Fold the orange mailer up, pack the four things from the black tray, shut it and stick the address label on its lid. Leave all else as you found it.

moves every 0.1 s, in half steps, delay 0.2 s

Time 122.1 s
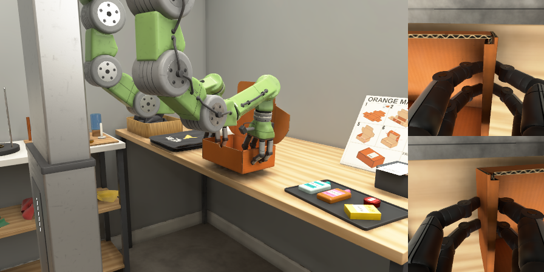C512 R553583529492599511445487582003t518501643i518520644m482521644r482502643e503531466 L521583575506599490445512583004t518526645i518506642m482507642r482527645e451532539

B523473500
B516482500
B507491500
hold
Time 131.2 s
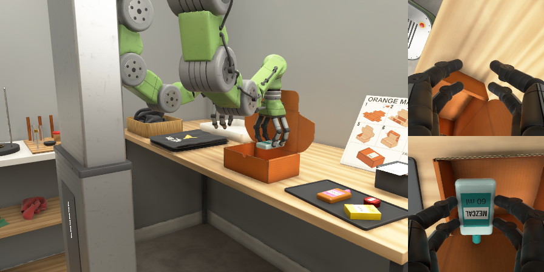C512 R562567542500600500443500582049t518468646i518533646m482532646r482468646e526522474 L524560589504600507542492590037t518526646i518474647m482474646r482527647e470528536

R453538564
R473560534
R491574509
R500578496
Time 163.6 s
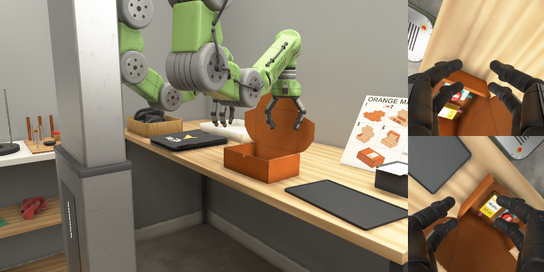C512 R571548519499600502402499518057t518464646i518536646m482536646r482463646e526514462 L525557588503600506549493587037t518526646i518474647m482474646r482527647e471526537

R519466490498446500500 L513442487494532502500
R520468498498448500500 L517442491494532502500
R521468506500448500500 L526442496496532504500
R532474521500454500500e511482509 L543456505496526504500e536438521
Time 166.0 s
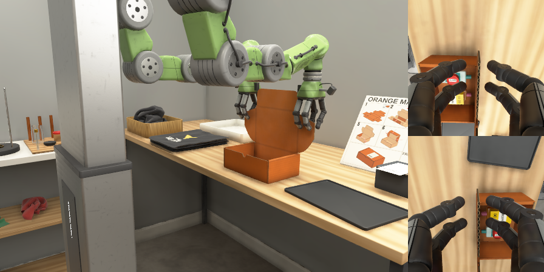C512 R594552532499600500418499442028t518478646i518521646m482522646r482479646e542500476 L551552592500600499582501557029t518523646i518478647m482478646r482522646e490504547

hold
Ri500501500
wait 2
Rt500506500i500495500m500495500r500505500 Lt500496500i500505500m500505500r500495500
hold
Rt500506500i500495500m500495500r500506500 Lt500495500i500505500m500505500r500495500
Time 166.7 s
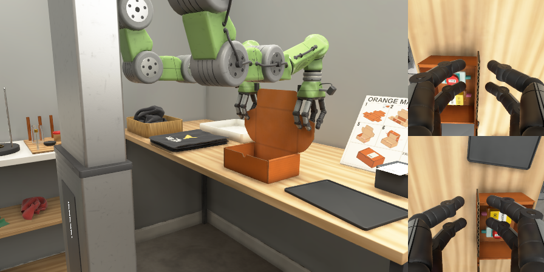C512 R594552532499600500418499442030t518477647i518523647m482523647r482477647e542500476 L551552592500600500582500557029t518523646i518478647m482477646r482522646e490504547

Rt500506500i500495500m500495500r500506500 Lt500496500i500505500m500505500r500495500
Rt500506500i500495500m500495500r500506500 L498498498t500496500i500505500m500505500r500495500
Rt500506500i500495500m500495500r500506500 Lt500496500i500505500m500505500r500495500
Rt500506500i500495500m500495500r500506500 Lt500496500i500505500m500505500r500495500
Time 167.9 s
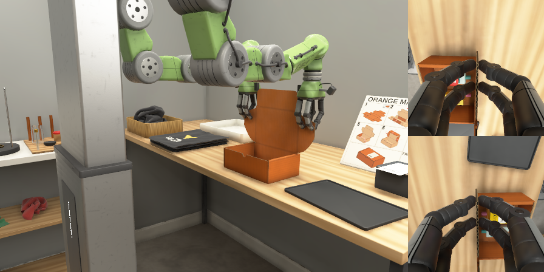C512 R594552532499600500418499442000t518494647i518509647m482509647r482494647e542500476 L551552592500600500582500557000t518509647i518493647m482493647r482510647e490504547

Rr500518491 Lt500488493m500518489
R494496497500512500500r500517491 L496498494500488500500i500520489m500518490
R487496493500532500500 L489498489500466500500r500481491
R483498489500546500500 L487498485500452498500
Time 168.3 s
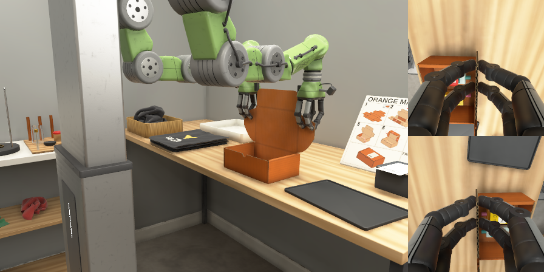C512 R594552532499600500418499442000t518495646i518509646m482508646r482495646e542501476 L551552592500600500582500557000t518508646i518494646m482494646r482508646e490504547

R481498490502552500500 L487498483500450500500i500519490
R479498494500552500500 L489498483500450500500
R480498496500552500500 L490498481500448500500
R480498498500552502500 L492498481500448500500
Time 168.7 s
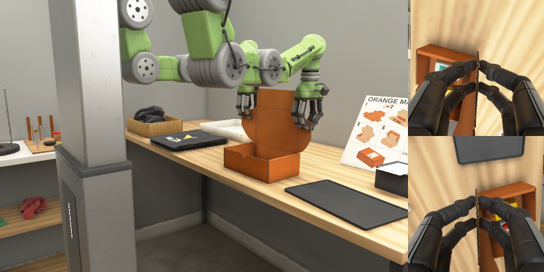C512 R591552530499600500405500469000t518495646i518508646m482509646r482495646e540504474 L549552590500600500561500579000t518509646i518495646m482494646r482507646e487503545

R480498500500552502500 L494498480500448500500t500487494i500517491
R480498502500552500500 L496498480498450500500
R480498502500552500500 L496498478498450500500
R480498504500552500500 L498498478500448500500
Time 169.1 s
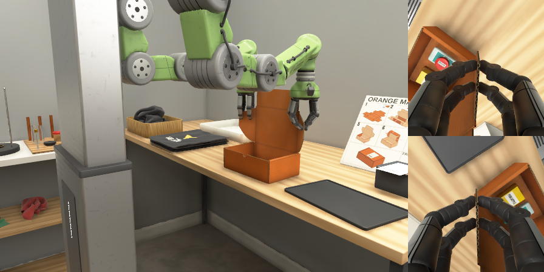C512 R588552530499600500400499508000t518495646i518508646m482508646r482495646e538507473 L547552587500600500525500597000t518509646i518495646m482494646r482507646e485502542

R482498505502552500500 L500498480500448500500
R482498505502552502500 L502498480500450500500
R485498507500550502500 L504498480500450500500
R485498509500550500500 L504498480500448500500
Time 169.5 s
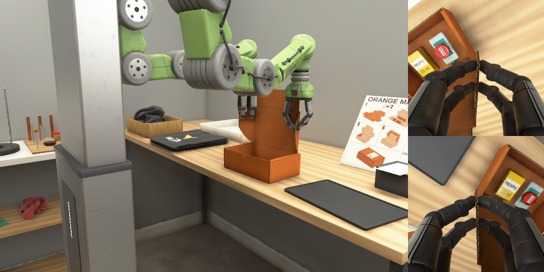C512 R584552531500600501411500546000t518495646i518508646m482508646r482495646e536510473 L547552583500600500487500599000t518509646i518495646m482494646r482507646e483500539

R485498511500552500500 L506498481500448500500
R483500507506548496500e501502508 L503500482502454494500e491506489
R478504500511540489500e492500495 L494504478507460485500e470534476
R471510488518528478500e481502484 L482512473514472477500e445562460
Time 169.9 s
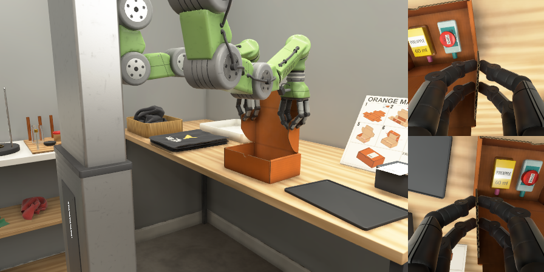C512 R581552534500600501435499576000t518495646i518508646m482508646r482495646e535512475 L548552579500600500450500587000t518509646i518495646m482494646r482507646e483498538

R464518477525512468500e469508470 L467520471519488468500e415574445
R460526471529502460500 L461528469525498462500
R459532469532500455500 L462534471529500460500
R464536473533500457500 L464538475531500459500
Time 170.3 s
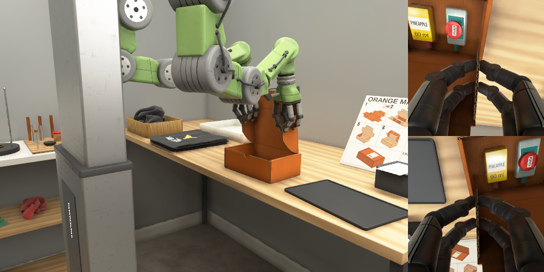C512 R576555533514599510452498588000t518495646i518508646m482508646r482495646e525515465 L546554574516598510433503574000t518509646i518495646m482494646r482507646e471509529

R470540478531500459500 L468542479531500459500
R474544480531500457500 L472548482531500457500
R476546482531500457500 L473552484531500457500
R479540486527500464500 L477544486527502464500
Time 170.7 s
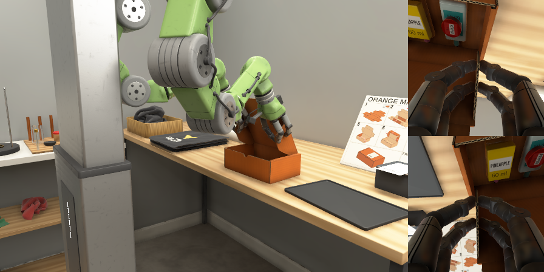C512 R569562527544584532451493587000t518495646i518508646m482508646r482495646e507530442 L539561569544584531434507575000t518509646i518495646m482493646r482507646e445521514

R487522493514500479500 L485524491516502481500
Li500516492
L500504500
Re500546502
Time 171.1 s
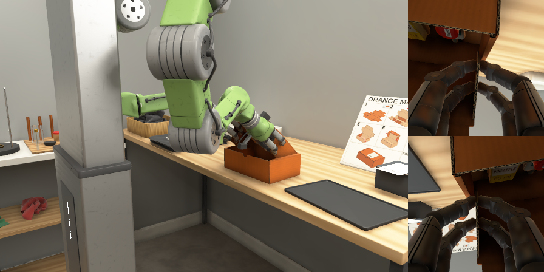C512 R565569525562565544449491585000t518495646i518508646m482508646r482495646e500535425 L535569567563565543437510577000t518509646i518495646m482493646r482507646e428525505

Re500546502
hold
Ri501482491m501481490r501516492
R500498500
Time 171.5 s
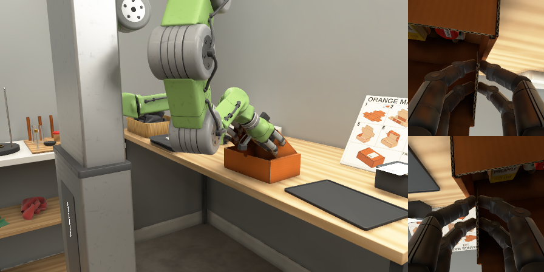C512 R565569525562564544449491585000t518495646i518508646m482508646r482495646e500535425 L535569567563565544437510577000t518509646i518495646m482493646r482507646e427525505

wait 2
Rt500511494i501484493m501484492r501514493 Lt500489494i500514493m500517491r500484492
Rt500505498i500493497m500493497r500506497 Lt500495498i500506498m500507497r500493497
Rt500499500i500501500m500501500r500499500 Lt500501500i500499500m500499500r500501500
Rt500499500r500499500 Lt500501500
Rt500499500i500502500m500502500r500499500 Lt500502500i500498500m500499500r500502500
Rt500499500i500502500m500502500r500498500 Lt500502500i500498500m500498500r500502500
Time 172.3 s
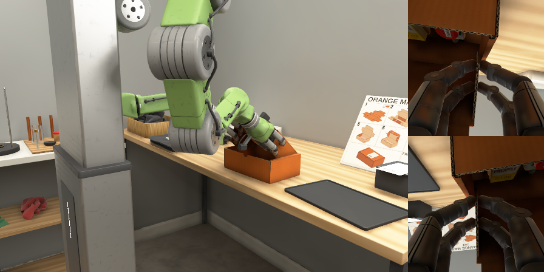C512 R565569525562564544449491585000t518493647i518510646m482510646r482493647e500536425 L535569567563564544437510577000t518510646i518494646m482492647r482508646e427525505

Rt500496500i500504500m500504500r500495500 Lt500504500i500495500m500495500r500505500
Rt500490499i500508500m500507500r500491500 Lt500507500i500491500m500492500r500507500
Ri500506500m500505500 Lt500505500r500506500
Rt500495500i500503500r500495499 Lt500502500i500494500
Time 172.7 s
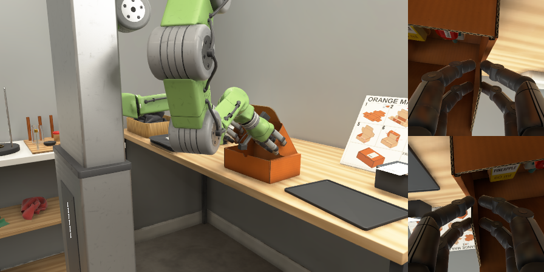C512 R566569525563564544449491585007t518490647i518512646m482513646r482488647e500536425 L535569567563565544437509577007t518514646i518491646m482489647r482512647e427525505

R498498498r500498500 L498496498r500502500
R489482491498498502500 L487482491500500502500e490500495
R476460482496498504500 L475462484498502504500e479500492
R468450477494498504500 L468450479497502506500e477502490
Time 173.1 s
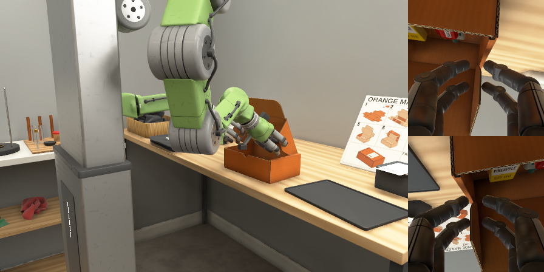C512 R565569525562564544449491585018t518483647i518517646m482517646r482483646e500536425 L535569567563565544437509577018t518518646i518484646m482483647r482517647e427525505

R466448475494498504500 L466448477497502508500e479502492
R468450475494498504500 L466448477499502508500e481502494
R470452476492498505500 L468450479499502508500e486502495
R479466486 L479468486498502506500e494504498
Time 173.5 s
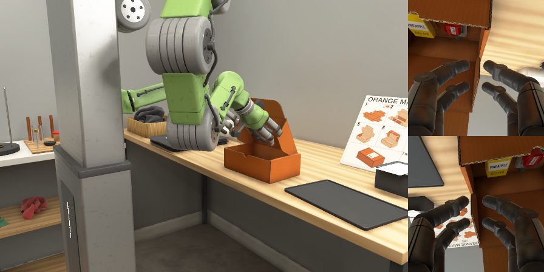C512 R558558520559568543447492585018t518483647i518517646m482517646r482483647e499533422 L528558562560568541437508578018t518517646i518483646m482483647r482517646e422525503

L494488495
R500498500 L500498500
hold
hold
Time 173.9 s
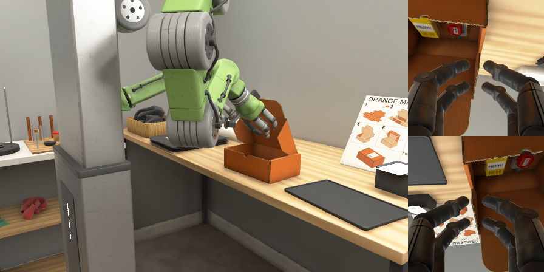C512 R555553518558570542447493584018t518483647i518517646m482517646r482483647e500531420 L524553560558570540438506578018t518517646i518483646m482483647r482517646e420526502

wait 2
L500500500
R500502500
hold
L500500500
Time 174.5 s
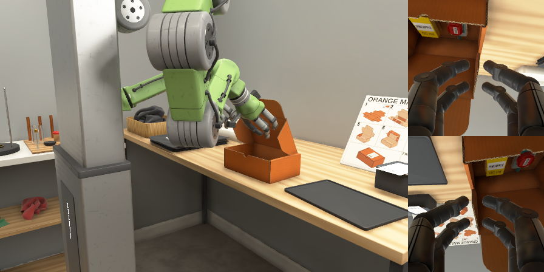C512 R555553518558570542447493585018t518483647i518517646m482517646r482483647e500531420 L524553560558571540438506578018t518517646i518483646m482483647r482517646e420526502

hold
R508494499494494500500t500504500i500497500m500496500r500504500 L500494502502502506500t500505500i500495500m500495500r500505500
R530480500480480504500t500505500i500496500m500495500r500505500 L500478504508510519500i500494500m500494500r500506500e530510518
R548470500468468505500t500505500r500505500 L503466508513518531500
R554466502464464505500t500505500i500496500m500495500r500505500 L505462510517522537500
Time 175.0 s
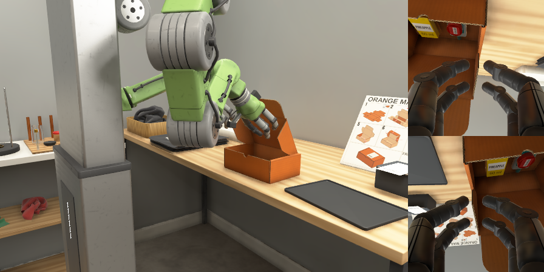C512 R556553518557571541446495584017t518484647i518516646m482516646r482483647e500530421 L524552560557571541438505579020t518518646i518482646m482482647r482518646e421526503

R554466502464462505500t500505500i500496500m500495500r500505500 L505462510517522537500
R554464500462462503500t500505500i500496500m500495500r500505500 L505460510515520537500
R554464500462462503500t500505500i500496500m500495500r500505500 L505460508515520537500
R554464500464462505500i500496500m500495500r500505500 L505460508517520537500
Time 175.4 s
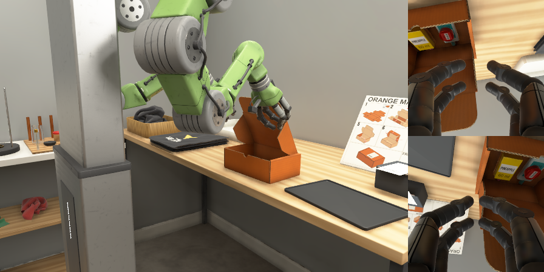C512 R566546518544583535426511566005t518491647i518512646m482510647r482489647e504525434 L525545562545579542453481586029t518522646i518477646m482477647r482523647e432527509

R552464500464462505500i500496500 L503462508517520535500
R552464500464462503500i500495500e559454563 L503462508515520535500e527492510
R550466502464462503500t500504498i500495498m500494497r500507497 L502462506515520535500
R551470508464462503500t500505498m500493497 L506462503515522537500
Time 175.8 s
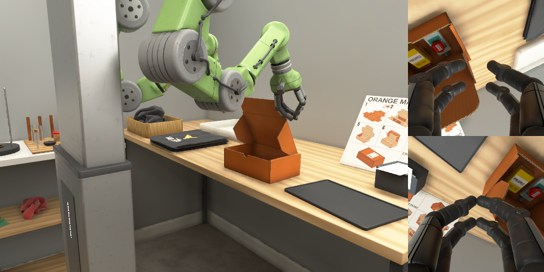C512 R578539518532592522410523537000t518494647i518508647m482507647r482493648e515514449 L525537564529584546475460588029t518522646i518477646m482477647r482523647e444523514

R543484516468460505500r500507497 L510466499515526533500
R531508536476458506500t500505498i500495498r500507497 L513468493512530527500
R519532555483458507500 L519472484508534523500
R506550570491458511500 L524478476503538516500
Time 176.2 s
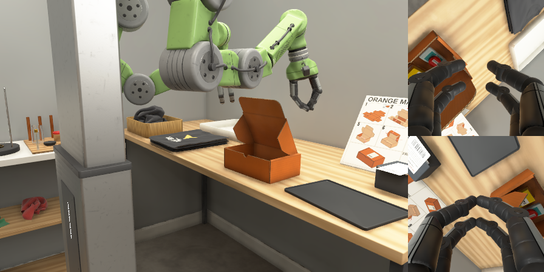C512 R589533519524597506403524503000t518495647i518508647m482506647r482494647e527502461 L527529565516584552502447585029t518522646i518477646m482477647r482523647e454518517

R500562578495460512500t500504498i500495498 L532484469499542510500
R499566580497462510500m500494497r500506497 L535490465495542506500
R497566581499462510500t500503498 L537490463492542503500
R497568581501462510500 L535490463492544503500
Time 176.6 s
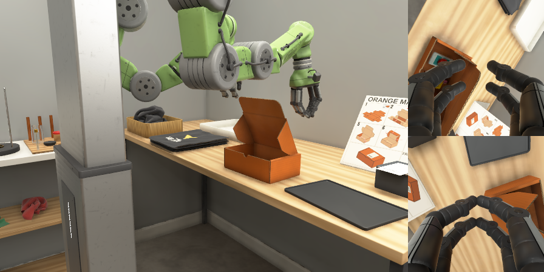C512 R592543533515599502405515471000t518496647i518508647m482506647r482494647e536498474 L532524561520584550533446578029t518522646i518477646m482477647r482523647e459516518

R494570577501466510500m500495497 L537494465492544503500
R487576567501476508500i500496498 L541502466492542503500
R481584556502484504500 L540512475494538502500
R477586542m500495498 L535528487496526502500
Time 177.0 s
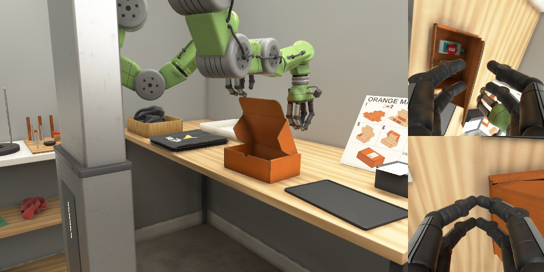C512 R592558551505600501416505446000t518495646i518508647m482506647r482494647e543495488 L541523553531588537558452565029t518522646i518477646m482477647r482523647e462515518

R474578528r500505498 L528540500498514500500
R477562514 L521542508
R480546506 L513536509
Rt500503499 L506518503
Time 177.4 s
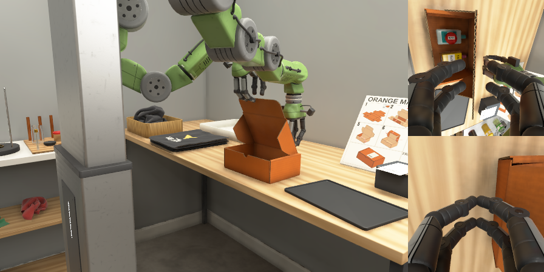C512 R588575561503600501420503440000t518495646i518508646m482506646r482494647e545494497 L550529550536589527572455553029t518522646i518477646m482477647r482523647e466518519

R496506496
Rm500495498r500504498
hold
hold
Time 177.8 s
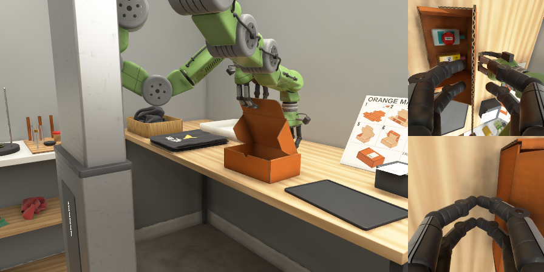C512 R586581562503600502420504440000t518495646i518508646m482506647r482494647e544495498 L552534551536589527572455553029t518522646i518477646m482477647r482523647e466520520

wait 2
Rm500496498
hold
Ri500497499
Rt500502498i500497498
Rr500504498 Lt500499500i500501500m500502500r500498500
Lt500496500i500504500m500505500r500495500
R498496496 Lm500505500
Ri500497499 Lt500496500i500504500m500505500r500495500
Lt500496500i500504500m500505500r500495500
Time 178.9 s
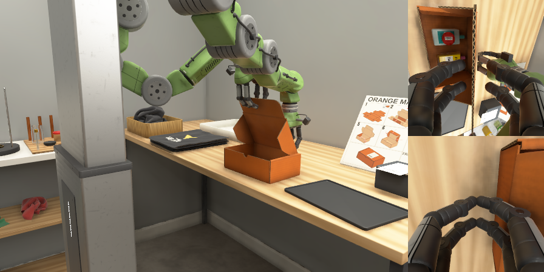C512 R586581562503600502420504440000t518495646i518508646m482506646r482494646e544496498 L552534551536589527572455553027t518521646i518478646m482479647r482521647e466520520

Lt500496500i500504500m500505500r500495500
Lt500496500i500504500m500505500r500495500
Lt500496500i500504500m500505500r500495500
Rr500503498 Lt500496500i500504500m500506500r500495500
